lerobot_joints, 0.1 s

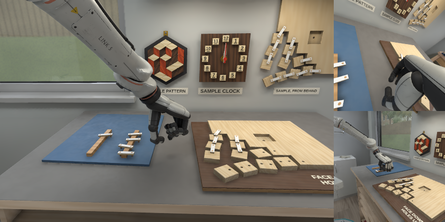R joints 38 6 119 -47 33 54, 474 -376 56, 1 2 -100, 35 -94 -2, 6, tips 24 47 155, 25 87 157, 9 62 105, -14 57 94, -30 56 84. Torso joints 524. Base. Camera -145 -185 389, 90 -28 -32, -30 -95 -1
{"j1.pos": 37.6, "j2.pos": 5.9, "j3.pos": 119.3, "j4.pos": -47.2, "j5.pos": 32.6, "j6.pos": 54.3, "grip.pos": 5, "thumb_x.pos": 24.2, "thumb_y.pos": 46.5, "thumb_z.pos": 154.7, "index_x.pos": 25.1, "index_y.pos": 86.6, "index_z.pos": 156.7, "middle_x.pos": 9.3, "middle_y.pos": 61.6, "middle_z.pos": 105.2, "ring_x.pos": -14.2, "ring_y.pos": 56.8, "ring_z.pos": 94.0, "little_x.pos": -30.1, "little_y.pos": 55.6, "little_z.pos": 84.4, "t1.pos": 524.4, "forward.pos": 0.0, "left.pos": 0.0, "turn_left.pos": 0.0}

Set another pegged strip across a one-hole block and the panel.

{"j1.pos": 35.2, "j2.pos": 3.8, "j3.pos": 121.9, "j4.pos": -40.7, "j5.pos": 27.9, "j6.pos": 45.6, "grip.pos": 4, "thumb_x.pos": 24.3, "thumb_y.pos": 46.6, "thumb_z.pos": 154.7, "index_x.pos": 24.7, "index_y.pos": 86.9, "index_z.pos": 157.3, "middle_x.pos": 8.8, "middle_y.pos": 61.4, "middle_z.pos": 105.4, "ring_x.pos": -14.3, "ring_y.pos": 56.7, "ring_z.pos": 94.0, "little_x.pos": -29.8, "little_y.pos": 55.9, "little_z.pos": 84.0, "t1.pos": 524.4, "forward.pos": -0.1, "left.pos": 0.0, "turn_left.pos": 0.0}
